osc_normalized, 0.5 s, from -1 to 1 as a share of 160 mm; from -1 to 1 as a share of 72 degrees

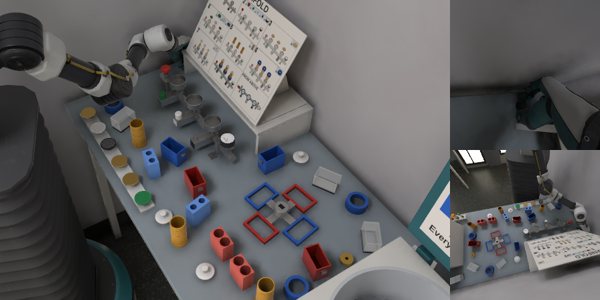R 514 -570 18, -4 -31 -95, 95 -31 6, 29, tips 15 25 124, 24 69 125, 6 69 125, -10 40 66, -21 39 59. Base. Camera -962 -461 1186, 66 -12 -74, -17 -99 0

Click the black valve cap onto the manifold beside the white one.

[0.000, 0.000, 0.000, 0.000, 0.000, 0.000, 0.71, -0.005, 0.047, 0.000, 0.000, -0.050, 0.000, 0.000, -0.061, 0.001, 0.000, 0.000, 0.000, 0.000, 0.000, 0.000, 0.000, 0.000, 0.000]
